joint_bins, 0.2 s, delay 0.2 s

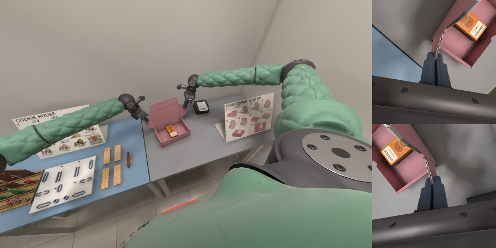R joints 76 64 -97 102 91 -57 -31, 748 -372 190, 9 31 -95, 92 -40 -4, 2. L joints 71 27 -91 98 73 -64 4, 752 -80 192, 8 -32 -94, -93 -36 4, 2. Torso joints 924. Base. Head -29 50. Camera 132 -42 828, 55 -31 -77, -49 -87 0

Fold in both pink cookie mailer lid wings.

128 127 128 132 117 126 166 0 127 126 129 130 120 121 162 0 128 128 128 128 128 128
